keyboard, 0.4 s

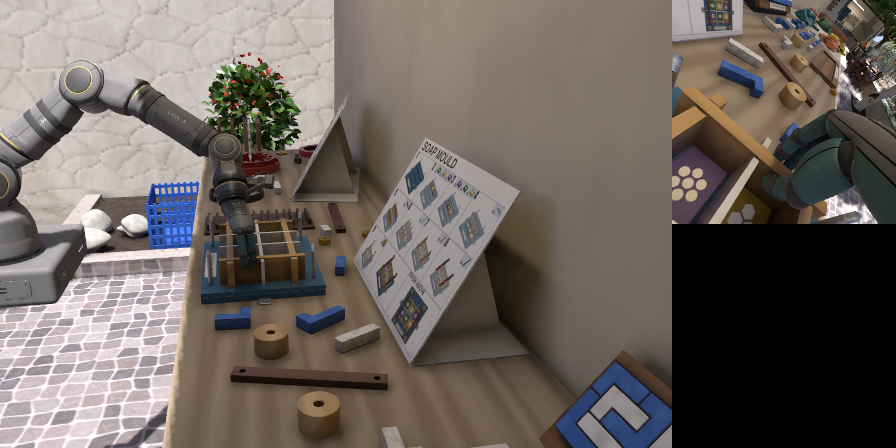R -162 424 1050, 11 99 -4, 18 -6 -98, 8, tips 13 29 104, 18 49 105, 4 49 105. Base. Camera 490, 0 32 95, 100 0 0

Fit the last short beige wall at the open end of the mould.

> f1 thumb 0 -10 2 index 0 6 2 middle 0 4 1
